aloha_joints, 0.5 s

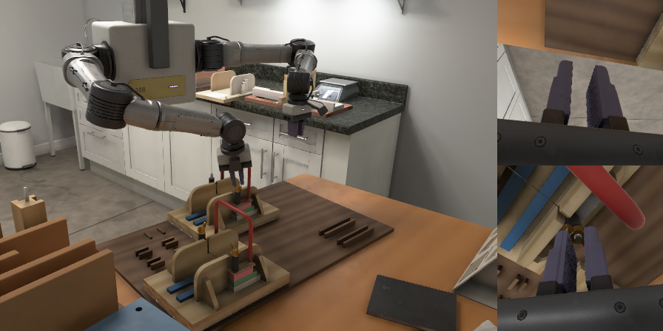R joints 84 12 -104 92 -90 63 -69, 472 61 179, -8 23 -97, 54 83 16, 12. L joints 95 78 -106 127 84 -81 -126, 378 375 251, 0 0 -100, 9 -100 0, 18. Torso joints 533. Base. Camera 1475 -659 698, -74 56 -36, 60 80 3
[1.654, 1.370, -1.849, 2.220, 1.461, -1.408, -2.195, 0.19, 1.464, 0.215, -1.813, 1.613, -1.568, 1.094, -1.201, 0.13, 0.533, 0.000, 0.000, 0.000]

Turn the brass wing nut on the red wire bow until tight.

[1.654, 1.370, -1.849, 2.220, 1.461, -1.408, -2.195, 0.19, 1.438, 0.208, -1.818, 1.591, -1.584, 1.088, -1.678, 0.13, 0.533, 0.000, 0.000, 0.000]
